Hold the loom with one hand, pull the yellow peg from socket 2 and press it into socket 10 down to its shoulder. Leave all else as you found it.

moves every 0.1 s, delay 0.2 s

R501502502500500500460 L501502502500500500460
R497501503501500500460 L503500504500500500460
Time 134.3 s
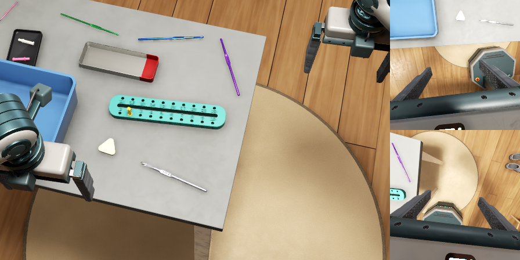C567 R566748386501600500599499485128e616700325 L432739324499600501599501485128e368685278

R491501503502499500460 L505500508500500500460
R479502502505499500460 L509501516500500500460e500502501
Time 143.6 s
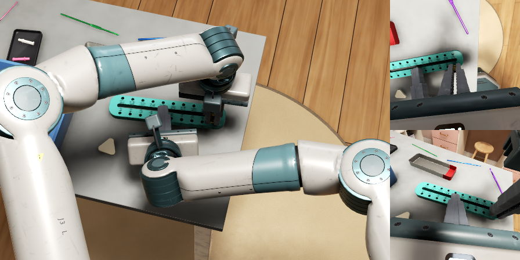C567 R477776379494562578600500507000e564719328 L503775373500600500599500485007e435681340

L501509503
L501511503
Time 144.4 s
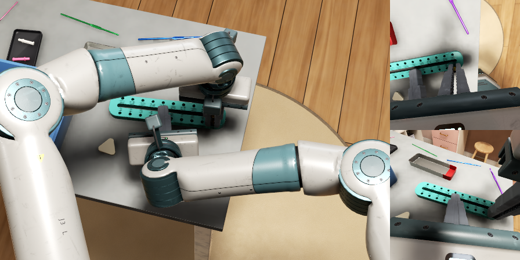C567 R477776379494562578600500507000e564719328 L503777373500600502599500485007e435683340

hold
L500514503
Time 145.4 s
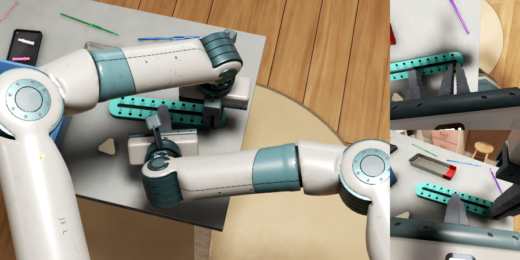C567 R477776379494562578600500507000e564719328 L503778373500600501599500485007e435683340

R502516501 L501500503
R502511501 L501497502
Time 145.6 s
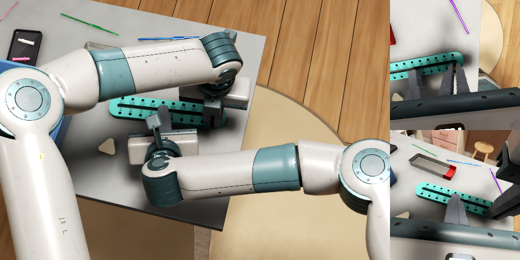C567 R477776379495562578600500507000e564719328 L503778373500600501599500485009e435683340

R502505501 L501491503e490478491
R502497502 L501479503e490472489
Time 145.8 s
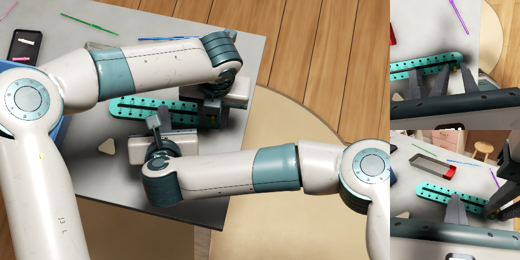C567 R477776379495562578600500507000e564719328 L503777373500600501599500485030e435683340

R502489501 L501468504500500501520e490469488
R502479497e500481502 L502459506e490465486
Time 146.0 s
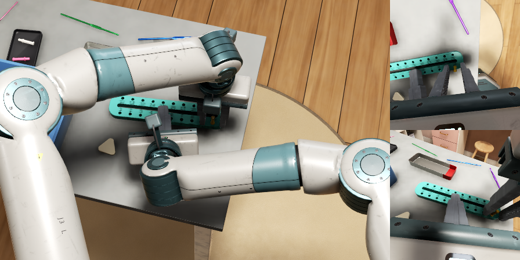C567 R477776379495563578600500507000e564719328 L503776374500600501599500485030e435682340

R501472492499500500520e500478501 L501454510e491466486
R501471487 L501455513e492468486
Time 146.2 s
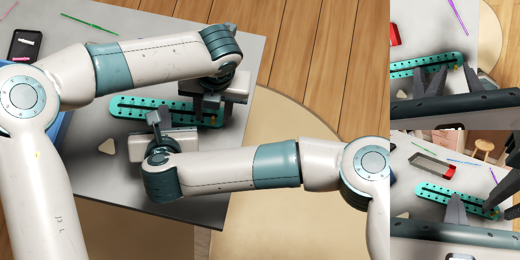C567 R477774379495564577600500507000e565716328 L503770374500600501599500485050e435677339

R501474485500500500540 L501461516e493471487
R502480486500500500530 L501472514499500500500
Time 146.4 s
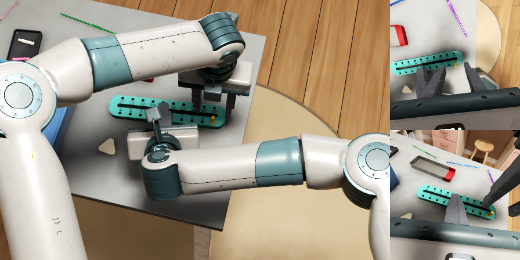C567 R477770378495564576600500507009e565715328 L503764375500600501599500485050e435675338

R501486490 L501481511
R501494494 L501491507
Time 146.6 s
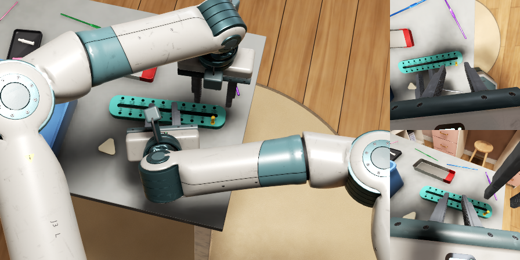C567 R478764375495564576600500507050e566711329 L503755378500600501599500485050e436671337

hold
L501500503
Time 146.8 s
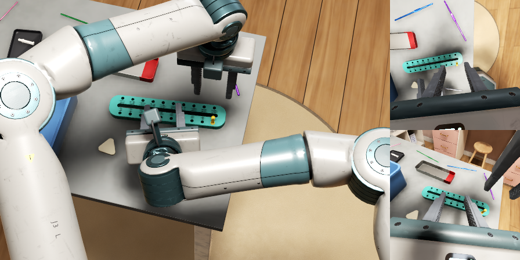C567 R478762373495564577600500507050e566710329 L503752379500600501599500485050e436671337

hold
hold
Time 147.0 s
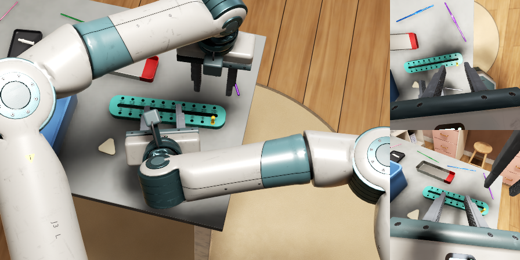C567 R478761372495564576600500507050e566710329 L502751380500600501599500485050e436670337

hold
hold
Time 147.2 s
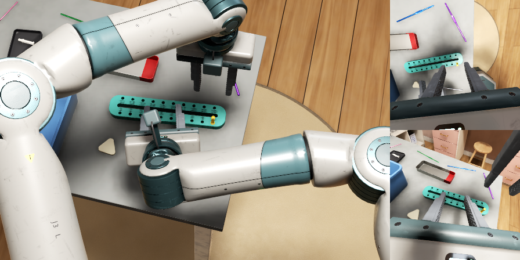C567 R478761372495564576600500507050e566710329 L502751380500600501599500485050e436670337

L502501501
hold
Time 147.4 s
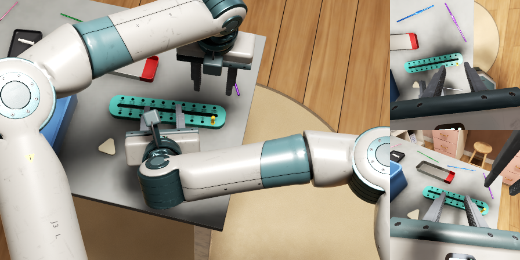C567 R478761372495564576600500507050e566710329 L502751380500600501599500485050e436670337

hold
L502501501
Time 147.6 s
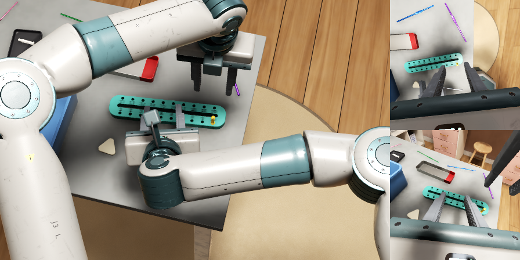C567 R478761372495564576600500507050e566710329 L502751380500600501599500485050e436670337

hold
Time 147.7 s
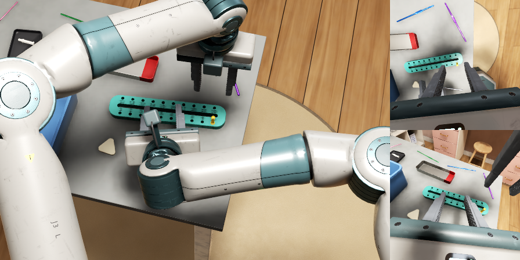C567 R478761372495564576600500507050e566710329 L503751379500600501599500485050e436670337

hold
hold
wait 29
done
